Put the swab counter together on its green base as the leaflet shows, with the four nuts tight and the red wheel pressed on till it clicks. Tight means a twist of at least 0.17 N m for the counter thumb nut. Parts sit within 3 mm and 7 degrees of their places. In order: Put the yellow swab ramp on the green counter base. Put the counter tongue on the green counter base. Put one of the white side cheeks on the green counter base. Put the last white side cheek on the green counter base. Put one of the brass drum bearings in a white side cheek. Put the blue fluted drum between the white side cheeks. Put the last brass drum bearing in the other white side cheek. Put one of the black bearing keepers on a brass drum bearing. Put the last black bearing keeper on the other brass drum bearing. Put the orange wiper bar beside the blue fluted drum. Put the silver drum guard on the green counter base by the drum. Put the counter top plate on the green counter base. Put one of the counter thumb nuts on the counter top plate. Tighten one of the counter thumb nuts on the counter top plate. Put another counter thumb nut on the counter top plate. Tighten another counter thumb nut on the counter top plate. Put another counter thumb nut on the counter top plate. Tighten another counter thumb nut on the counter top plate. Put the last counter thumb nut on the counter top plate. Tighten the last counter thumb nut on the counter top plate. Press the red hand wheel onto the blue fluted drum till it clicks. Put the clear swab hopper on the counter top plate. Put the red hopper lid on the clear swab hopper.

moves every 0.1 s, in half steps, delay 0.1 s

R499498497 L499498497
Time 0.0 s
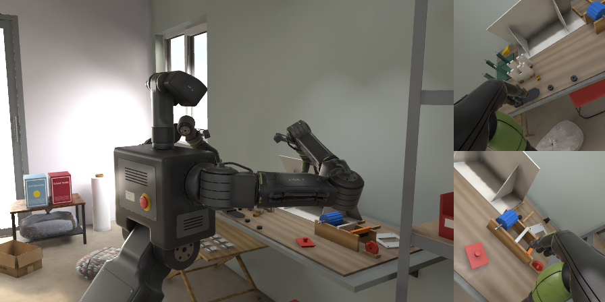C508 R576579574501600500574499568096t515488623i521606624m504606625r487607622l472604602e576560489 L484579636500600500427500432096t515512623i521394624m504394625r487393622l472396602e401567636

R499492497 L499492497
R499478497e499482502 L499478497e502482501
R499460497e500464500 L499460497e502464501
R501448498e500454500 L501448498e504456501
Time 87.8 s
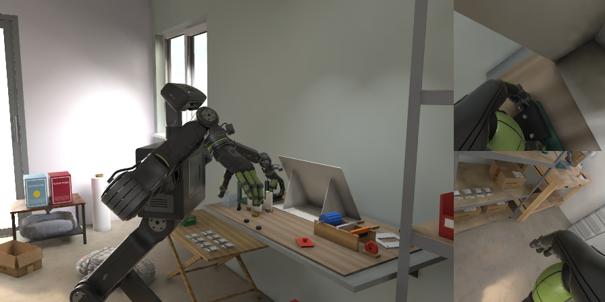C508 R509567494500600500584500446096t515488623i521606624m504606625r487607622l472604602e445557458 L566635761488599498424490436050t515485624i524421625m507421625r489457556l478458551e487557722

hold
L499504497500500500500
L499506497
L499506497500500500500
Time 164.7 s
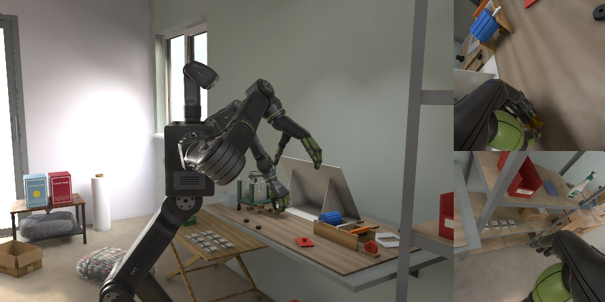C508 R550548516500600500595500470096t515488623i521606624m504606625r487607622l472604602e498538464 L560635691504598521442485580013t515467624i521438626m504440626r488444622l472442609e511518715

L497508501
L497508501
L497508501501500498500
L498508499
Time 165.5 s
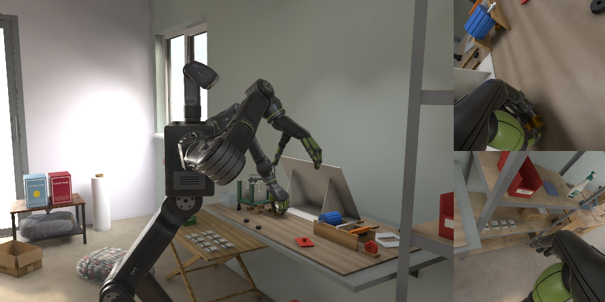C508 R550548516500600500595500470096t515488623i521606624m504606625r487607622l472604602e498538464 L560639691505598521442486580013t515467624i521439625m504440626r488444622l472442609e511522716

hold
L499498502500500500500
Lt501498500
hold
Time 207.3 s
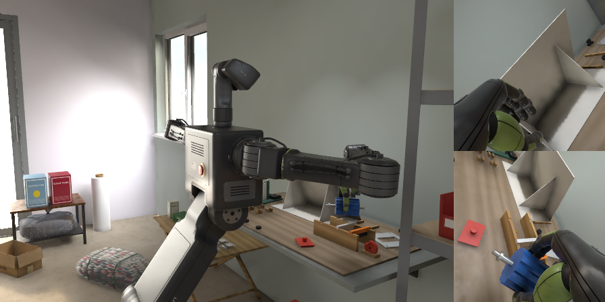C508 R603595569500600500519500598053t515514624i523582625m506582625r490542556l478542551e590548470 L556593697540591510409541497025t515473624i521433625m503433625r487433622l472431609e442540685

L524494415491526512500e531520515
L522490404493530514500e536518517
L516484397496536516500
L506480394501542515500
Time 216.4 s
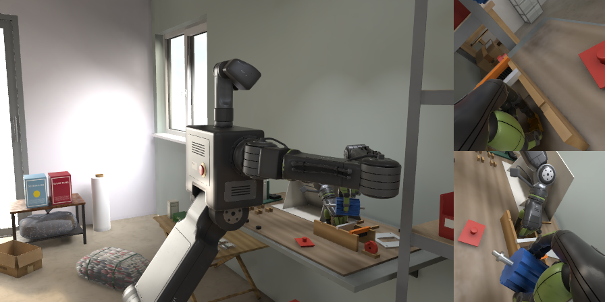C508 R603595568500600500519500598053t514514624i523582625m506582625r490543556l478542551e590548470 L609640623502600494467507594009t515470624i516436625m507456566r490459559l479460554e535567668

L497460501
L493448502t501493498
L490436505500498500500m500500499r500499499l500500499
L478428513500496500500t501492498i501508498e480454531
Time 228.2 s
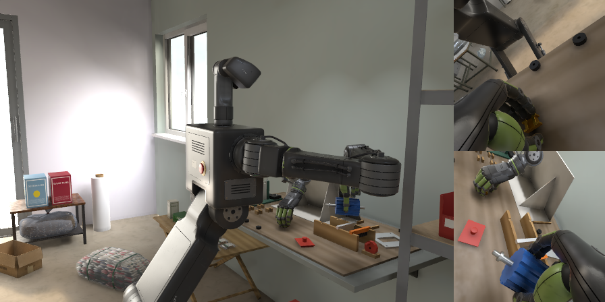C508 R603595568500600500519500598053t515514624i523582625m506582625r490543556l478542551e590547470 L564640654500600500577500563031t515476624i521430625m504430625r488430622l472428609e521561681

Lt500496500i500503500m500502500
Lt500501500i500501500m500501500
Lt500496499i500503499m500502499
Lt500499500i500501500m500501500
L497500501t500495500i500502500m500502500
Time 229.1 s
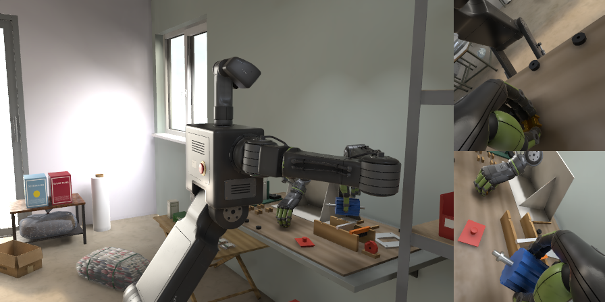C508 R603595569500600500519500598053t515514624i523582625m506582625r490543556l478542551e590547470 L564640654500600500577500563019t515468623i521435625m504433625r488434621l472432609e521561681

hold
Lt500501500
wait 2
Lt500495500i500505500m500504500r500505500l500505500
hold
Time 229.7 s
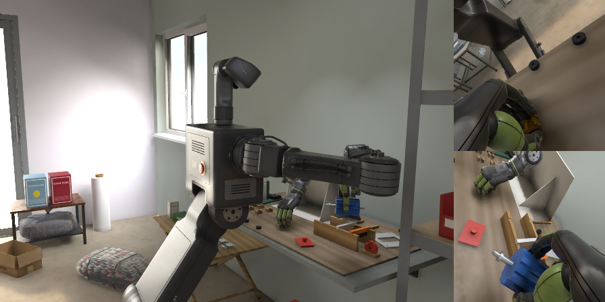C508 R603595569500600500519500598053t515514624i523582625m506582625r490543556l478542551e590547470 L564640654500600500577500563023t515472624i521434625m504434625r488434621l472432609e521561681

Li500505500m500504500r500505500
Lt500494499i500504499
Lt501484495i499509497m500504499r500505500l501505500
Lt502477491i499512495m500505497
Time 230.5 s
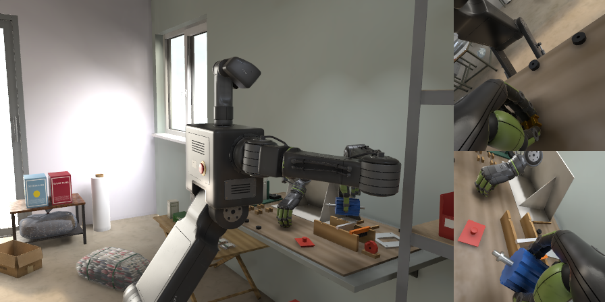C508 R603595569500600500519500598053t515514624i523582625m506582625r490543556l478542551e590547470 L564640654500600500577500563012t515465624i521439626m504438625r488443622l473441609e521561681

Lt501487496i500510497m501505498
Lt501490497i500508498m500503499
Lt501492498i500506499
Lt500493498
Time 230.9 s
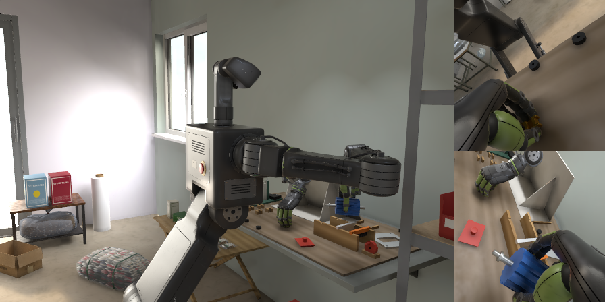C508 R603595568500600500519500598053t515514624i523582625m506582625r490543556l478542551e590547470 L564640654500600500577500563012t515466624i522439626m504438625r488444622l472442609e521561681

L497498501t500495498i499505498m500502499
Lt500496499i499504498
Lt500497499i499503499m501501499
Lt500495499
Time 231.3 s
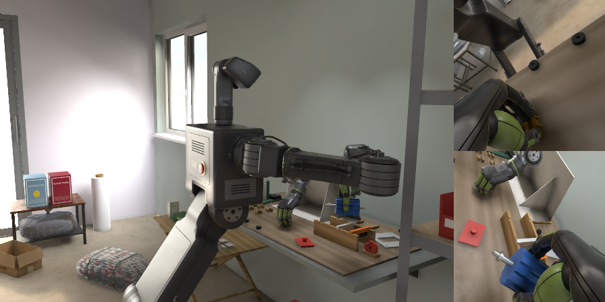C508 R603595568500600500519500598053t515514624i523582625m506582625r490543556l478542551e590547470 L564640655500600500577500563013t515468624i521440625m504439625r488444622l472442609e521561681

Lt501491498i500505499m500502500
L498494499t501490497i500506498m500503499
L498488499i500507498m500504499r500501500l500501500
L498484499t501492498i500506498
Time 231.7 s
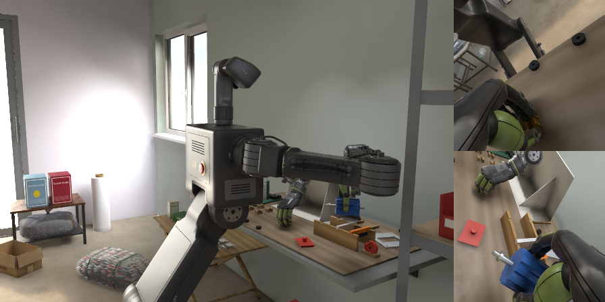C508 R603595569500600500519500598053t515514624i523582625m506582625r490543556l478542551e590547470 L564640655500600500577500563013t515467624i521439626m504438625r488444622l472442609e521561681

L496484499t500493498m500503499
L497488501t500494498
Li500505499
L498496499t501494499i500504499
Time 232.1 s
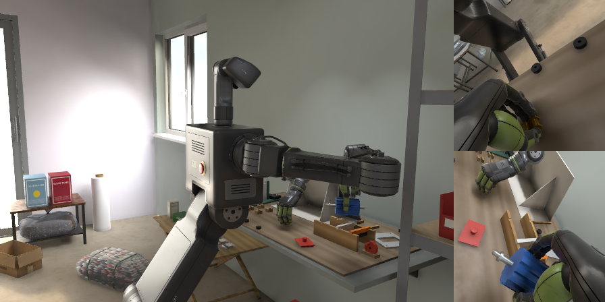C508 R603595568500600500519500598053t515514624i523582625m506582625r490543556l478542551e590547470 L564637655500600500577500563013t515467624i521440625m504439625r488445622l472443609e520560682

Lt501493499
hold
L495490509500494500500
L486478522500486500500t500495499m500501500
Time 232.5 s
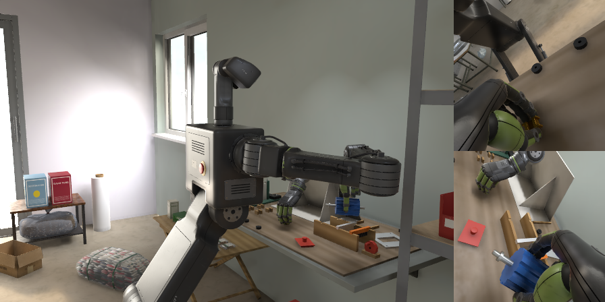C508 R603595568500600500519500598053t515514624i523582625m506582625r490543556l478542551e590547470 L564637655500600500577500564013t515468625i521440626m504439625r488445622l472443609e520560682

L473466546501472498500t500496499i500503499
L459460572500456500500t500497499
L448456592498444499500t500497499i500502499e405472540
L445454599498438499500t500498499e400470534
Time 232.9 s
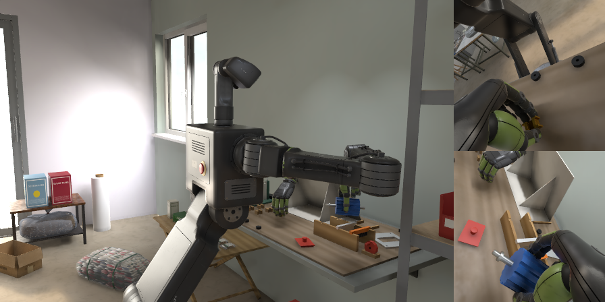C508 R603595568500600500519500598053t515514624i523582625m506582625r490543556l478542551e590547470 L558630667501600500559500581014t515468625i521440626m504439626r488445622l472443609e509556688

L445452599500438500500e406474526
L445452599500438500500e411480517
L445452599498438499500t501495499e416480510
L446454597498438499500t501493498i499503499
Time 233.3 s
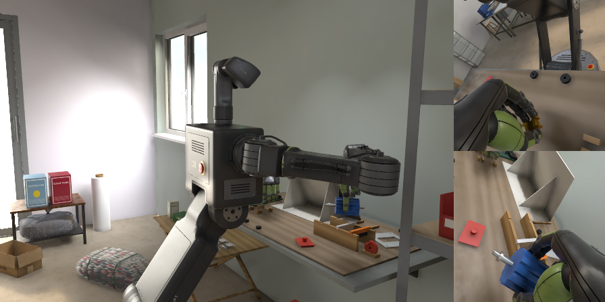C508 R603595569500600500519500598053t515514624i523582625m506582625r490543556l478542551e590547470 L546620689501600500516500599014t515469624i521440625m504439625r488445622l472443609e488551694

L446454597500438500500t501492498m500502499
L447450600500436500500
L447452600500436500500i500505499
L446452597500438500500t501492498
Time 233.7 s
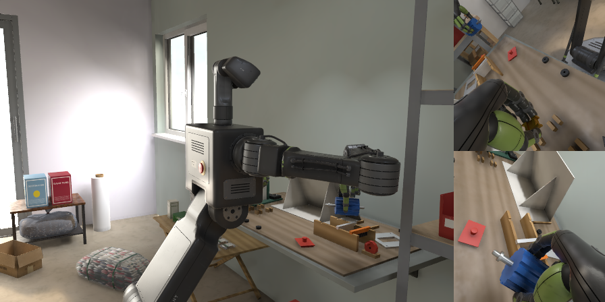C508 R603595569500600500519500598053t515514624i523582625m506582625r490543556l478542551e590547470 L535610710502600500469501595013t515467624i521439625m504439625r488445622l472443609e472547694

L448454592500442500500
L452456587500446500500t500493498
L462464569500456500500t500494499
L475476546500468500500t500495499i500504499
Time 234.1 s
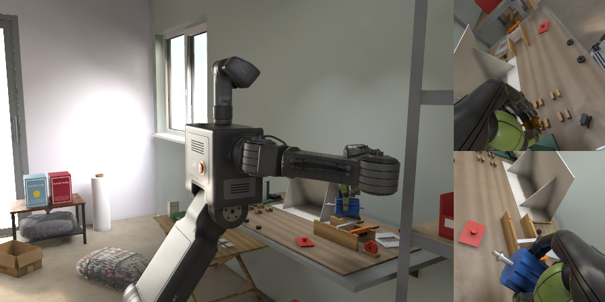C508 R603595569500600500519500598053t515514624i523582625m506582625r490543556l478542551e590547470 L524601730502600500432501574013t515467624i521439626m504439625r488445622l472443609e465546693

L487486525502482501500
L493492508t500496499i500503499
Lt500497499i500502499
Lm500501499
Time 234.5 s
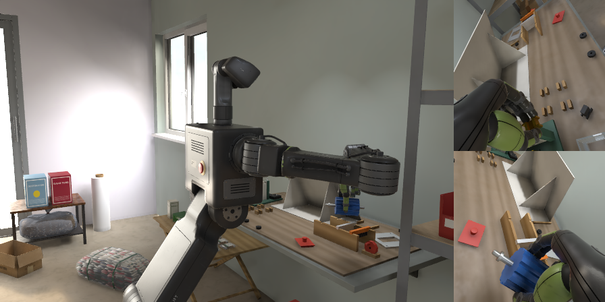C508 R603595569500600500519500598053t515514624i523582625m506582625r490543556l478542551e590547470 L521599735502600501424501565014t515468625i521440626m504439625r488445622l472443609e464545693

Lt500498500m500501500
Lt500496499
Lt501493498i499503499
L502496494m500502499
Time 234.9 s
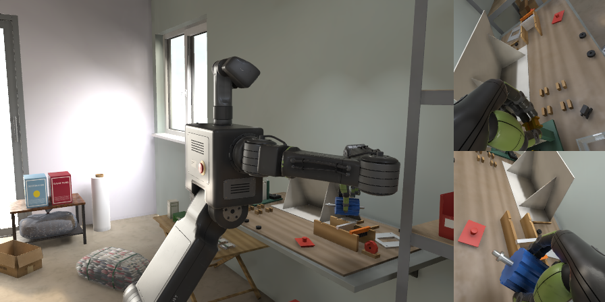C508 R603595569500600500519500598053t515514624i523582625m506582625r490543556l478542551e590547470 L521599735502600501424501566014t515468625i521440625m504439626r488445622l472443609e464545693

Lt501495499l500501500
L499496496
Lt500494499i500505499
hold
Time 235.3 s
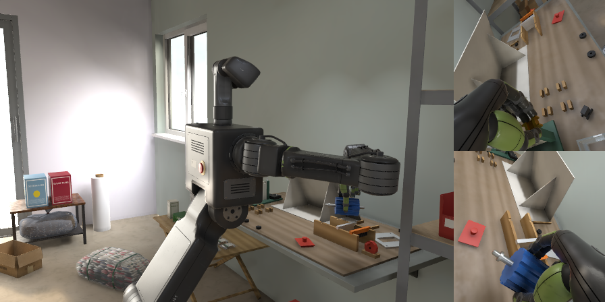C508 R603595569500600500519500598053t515514624i523582625m506582625r490543556l478542551e590547470 L522599735502600501425501566014t516468625i520439625m504439625r488445622l472444609e464545693

Li500504499 B500501499
Lt500495499 B500508496
Rt505542487m499477493 Lt500496499i500503500 B500520491
Lt500497499i500502500m500501500 B500532484
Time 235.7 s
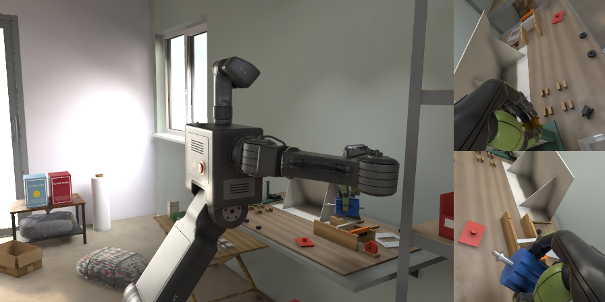C508 R602595569500600501520499598053t515514624i523582625m506582625r490543556l478542551e589547471 L523598736501600501425500566013t515468625i521440625m504439625r488445622l472444609e464545694

B499542479
Lt500498499 B499550476
B500553475
B500550476
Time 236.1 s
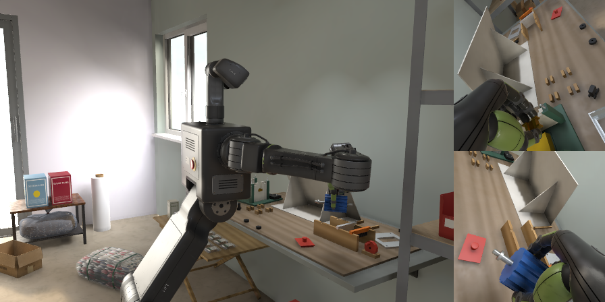C508 R594595580500600500526500597053t516514624i523582625m505581625r490543556l478542551e577547481 L526599752502600501429501571014t515469625i521440626m504439625r488445622l472444609e465545711

B500545478
B500536482
B500525487
B500512494
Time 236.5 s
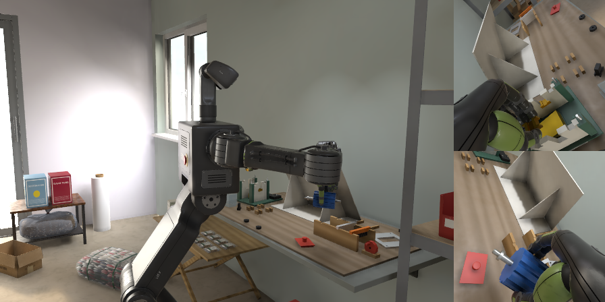C508 R588595591500600500532500595053t516514624i523582625m505581625r490543556l478542551e564547493 L530599766502600500434501575014t515469624i521440626m504439625r488445622l472444609e467545730

Rt502542486m500477493
hold
hold
hold
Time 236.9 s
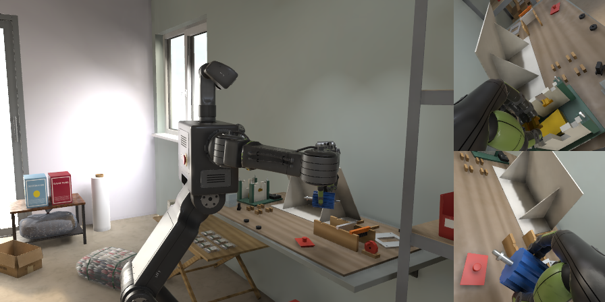C508 R588595590500600500533500595053t515514624i523582625m506581625r490543556l478542551e561547495 L531598766502600501434500575014t515469624i521440626m504439625r488445622l472444609e467545733

Lt500498500
hold
hold
hold
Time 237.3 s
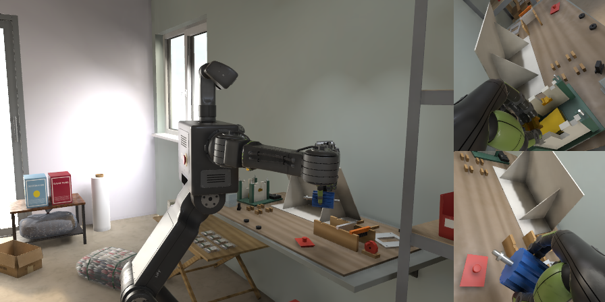C508 R588595592500600500532500595053t515514624i523582625m506582625r490543556l478542551e562547495 L531599767502600500434501575015t515469625i521440626m504439625r488445622l472444609e468545733

hold
L493510495503500499500
L489524496504502499500
L483536494504504499500
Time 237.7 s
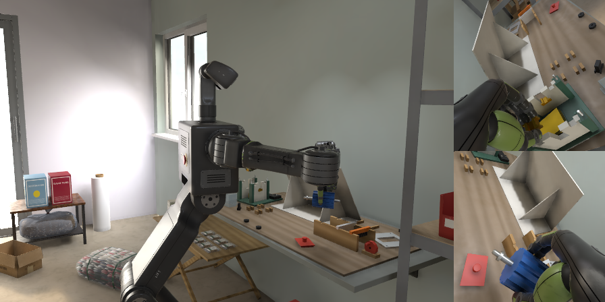C508 R588595591500600500532500595053t515514624i523582625m506582625r490543556l478542551e562547495 L530601767502600502434500576015t515469625i521440626m504439625r488445622l472444609e467545733

L483542494505504498500
L487536495505502498500
L493522495
L497510497
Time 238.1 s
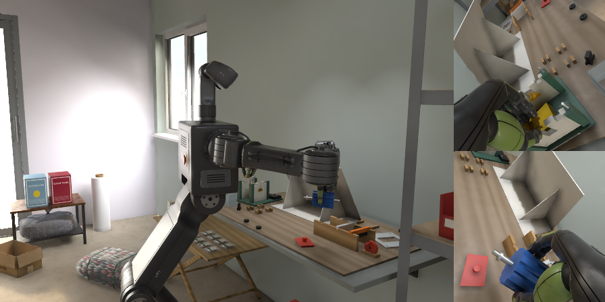C508 R588595591500600500532500595053t515514624i523582625m506582625r490543556l478542551e562547495 L527609766503600505436498577015t515469625i521440626m504439625r488445622l472444609e464546733

hold
hold
hold
Rt502542486m500477493 L499498497500498500500
L499502496501496503500
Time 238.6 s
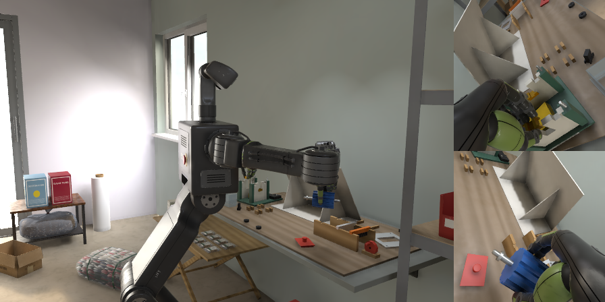C508 R588595591500600500532500595053t515514624i523582625m506582625r490543556l478542551e562547495 L527610766503600505436498577015t515469625i521440626m504439625r488445622l472444609e464547733

L498502495501496503500
L497500497
L499498497
L499498496
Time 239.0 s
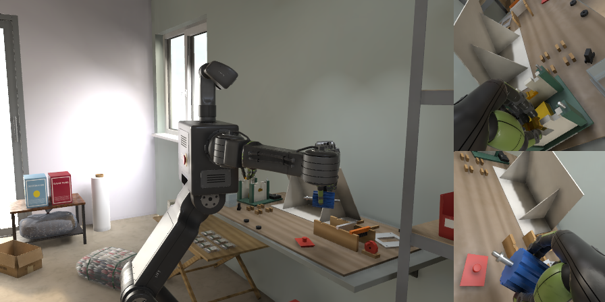C508 R588595591500600500532500595053t514514624i524581625m506582625r490543556l478542551e562547495 L527611766502600505435497576015t515469625i521440626m504439625r488445622l472444609e463546733

L501498496
hold
L500498500
hold
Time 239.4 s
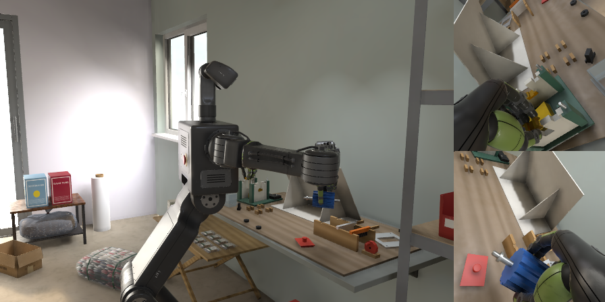C508 R588595591500600500532500595053t514514624i524581625m506582625r490543556l478542551e562547495 L527611766502600505435497576015t515469625i521440626m504439625r488445622l472444609e463547733

L498498499
L496498499
hold
L497498497
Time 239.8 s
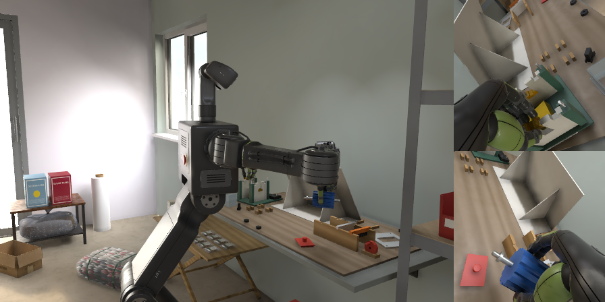C508 R588595591500600500532500595053t514514624i524581625m506582625r490543556l478542551e562547495 L527612766502600505435497576015t515469625i521440626m504439625r488445622l472444609e464547733

L498498495
hold
Rt505543486 L499498496
hold
L501498498
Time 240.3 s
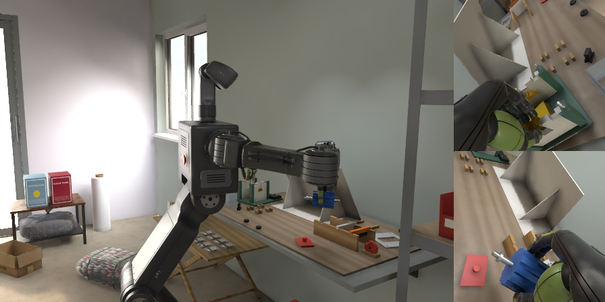C508 R588595591500600500532500595053t514514624i524581625m506582625r490543556l478542551e562547495 L527612766502600505435497576014t515469625i521440626m504439625r488445622l472444609e463547733

hold
L500500500
L498500499
hold
